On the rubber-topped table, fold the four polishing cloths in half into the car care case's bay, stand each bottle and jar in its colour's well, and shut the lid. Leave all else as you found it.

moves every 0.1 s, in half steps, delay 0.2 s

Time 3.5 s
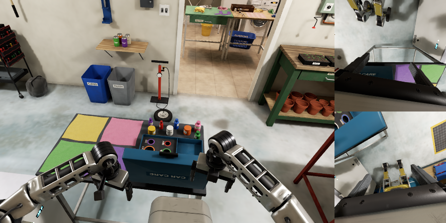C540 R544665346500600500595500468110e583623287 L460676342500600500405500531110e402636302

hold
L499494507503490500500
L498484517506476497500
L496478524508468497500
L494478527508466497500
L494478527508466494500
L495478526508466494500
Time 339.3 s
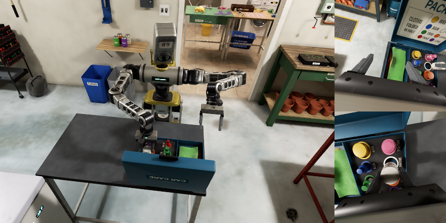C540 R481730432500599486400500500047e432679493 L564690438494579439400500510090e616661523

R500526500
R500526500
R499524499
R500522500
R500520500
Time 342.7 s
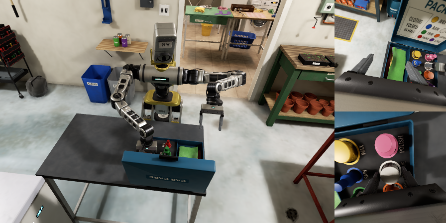C540 R481749431500599486400500501059e434689493 L564690438494579439400500510090e616661523

R500484500
R500474500
R501466501
R500460503
R497456503500498500500
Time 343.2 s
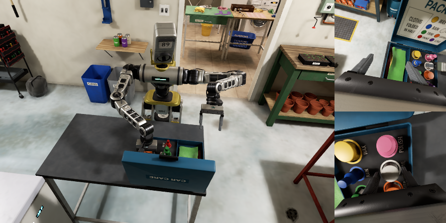C540 R481746431500599486400500501059e433687493 L564690438494579439400500510090e616661523

R496456504
R495454506
R492458509 L499498499
R490460510500498500500 L496494496
R488466513500496500500 L488490492497500500503
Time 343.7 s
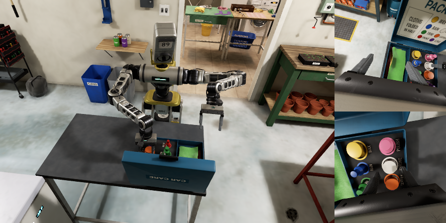C540 R480734432500599486400500500059e431682493 L564690438494579439400500510090e616661523

R482470516500496500500 L483484486494500500500
R474474525500494500500 L477478484493500502500
R466476531497492500500 L473474480493500502500
R457476537494490500500 L467470477492500500500
R452478542494490500500 L462466473492500500500
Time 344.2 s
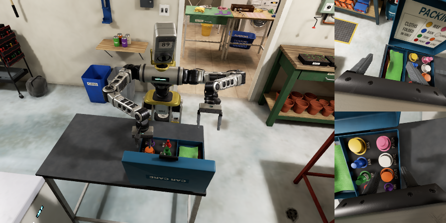C540 R475725437501599485400500496059e424677494 L559686435493577436400500510093e614659520

R448480547496488499500 L461466471490500502503
R445482550496488499500 L458464469489500500500
R446482551494488500500 L457464467489500500500
R446484551494486500500 L457464467489500500500
R450488550496486499500 L458468469487500502503
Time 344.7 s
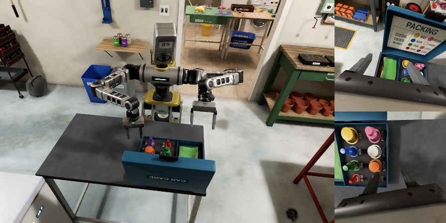C540 R461720449503598480401500486059e404676502 L549676428493571429400500510096e607654513

R456490547497486500500 L458470469490500502500e465478478
R463492545497488500500 L460474470490500502500e464478480
R466494545499488499500 L464478471490500502500
R466496545497486497500 L465482473492500500500
R466496548496484499500 L465484473493500502500
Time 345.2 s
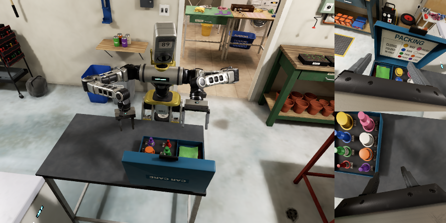C540 R449717462506597476404500474059e388676515 L538669419493563423400500510099e597648507

R466496550496482499500 L464488471493500502503
R468494552497482497500 L464488469492500500500
R469496550497484497500 L462488467492500500500
R470498549496484499500 L459488467493500502500
R473496546496484499500 L462490467494500500500
